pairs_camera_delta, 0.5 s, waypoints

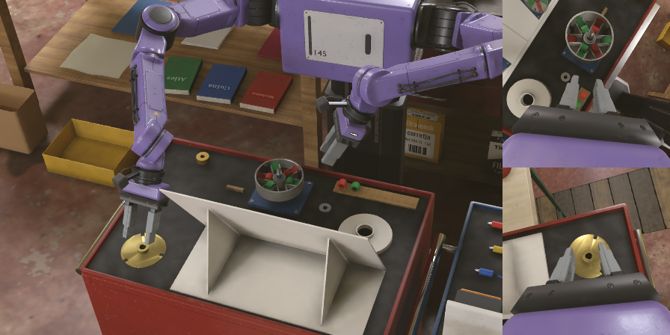R -246 148 1839, -16 96 21, -91 -23 35, 45. L 174 -31 1884, -41 67 62, -1 -68 73, 30. Base. Camera 1403, -8 -72 -69

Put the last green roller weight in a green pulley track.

L: position x=+59 y=+36 z=+28 rotation rx=+1.8 ry=+17.2 rz=+15.0 | base forward=+0 left=+0 turn_left=+0.0
